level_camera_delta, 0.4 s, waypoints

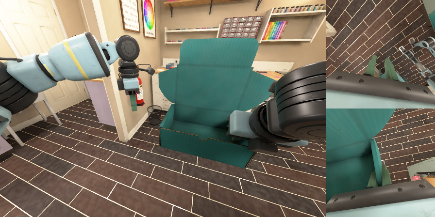R 217 227 226, 18 82 55, 95 0 -31, 9. L -121 215 394, -2 100 0, 32 0 -95, 24. Base. Head 18 30. Camera 1239, 0 50 87, 100 0 0

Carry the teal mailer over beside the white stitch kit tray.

R500500501500500500491 L500501501500500500500 B614500500
